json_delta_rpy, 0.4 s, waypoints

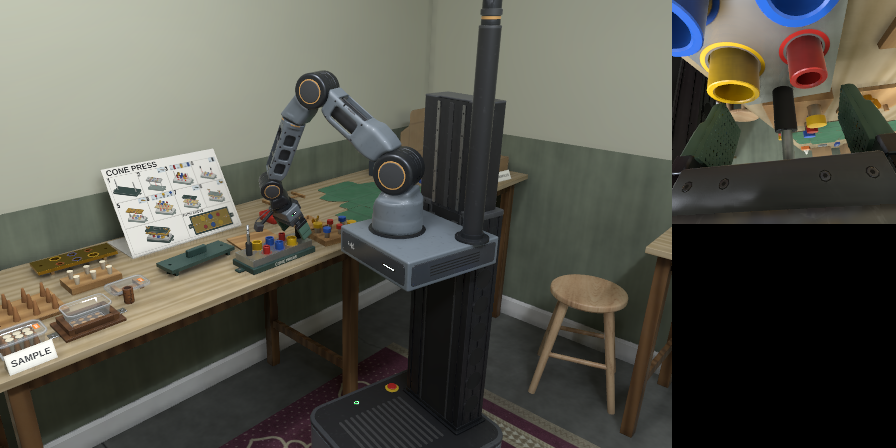R 184 -367 75, -46 -8 -88, 17 -99 0, 94. Base. Camera 973 1133 733, -50 -79 -35, -85 53 -1

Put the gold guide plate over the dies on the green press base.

{"arm": {"position": {"x": -13.5, "y": 8.0, "z": 59.2}, "rotation": {"roll": -0.1, "pitch": -1.7, "yaw": -12.0}}}
